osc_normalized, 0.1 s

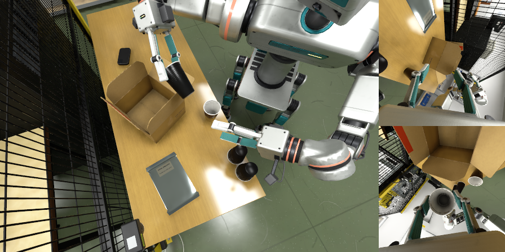R 587 -354 293, 57 51 -64, -80 17 -57, 68. L 669 -148 208, -5 -91 -41, 8 -42 91, 76. Camera 881 -150 721, -34 -18 -92, -41 91 -3

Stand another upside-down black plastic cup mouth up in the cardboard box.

[0.001, -0.065, 0.020, -0.082, -0.034, 0.049, 0.06, 0.015, 0.027, -0.010, 0.001, -0.095, -0.068, -0.06]
